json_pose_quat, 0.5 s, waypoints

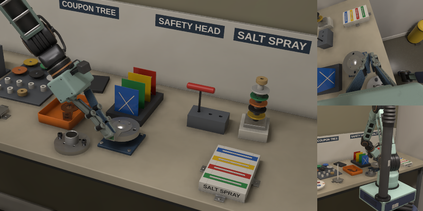R 410 -284 81, 1 -64 -77, -100 -1 0, 5. Base. Camera -500 -766 775, 80 30 -52, 37 -93 3
{"arm": {"position": [0.410, -0.284, 0.081], "rotation": [0.238, 0.667, -0.663, 0.241], "gripper": 0.005}, "base": [0.000, 0.000, 0.000]}

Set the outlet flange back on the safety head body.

{"arm": {"position": [0.410, -0.284, 0.086], "rotation": [0.238, 0.667, -0.663, 0.242], "gripper": 0.054}}
